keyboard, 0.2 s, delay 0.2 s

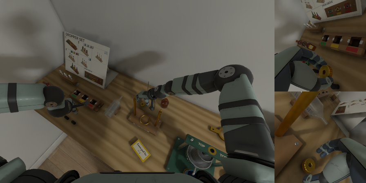R 35 655 386, 0 100 0, -84 0 55, 53, tips 13 6 105, 20 72 106, 5 72 106, -9 34 55. L -333 556 280, 1 100 -2, 59 -2 -81, 23, tips 13 -20 104, 20 -56 105, 6 -57 105, -8 -36 47. Base. Head 0 54. Camera 693, 0 81 59, 100 0 0

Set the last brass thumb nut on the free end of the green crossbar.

R> f7 x23 thumb 0 7 0 index 0 -7 0 middle 0 -7 0 L> x15 middle -1 0 -1
